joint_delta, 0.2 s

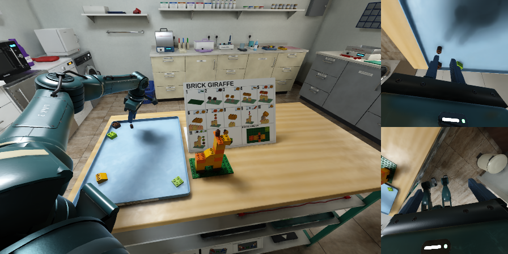R joints 124 44 -96 99 117 -104 56, 422 -201 315, 0 0 -100, 0 -100 0, 110. L joints 100 60 -119 54 85 -84 -69, 468 630 77, -17 34 -92, -89 -45 0, 28. Torso joints 379. Base. Camera 103 47 482, 68 43 -59, 54 -84 0

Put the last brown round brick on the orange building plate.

L469497506457504539437500 B500500500
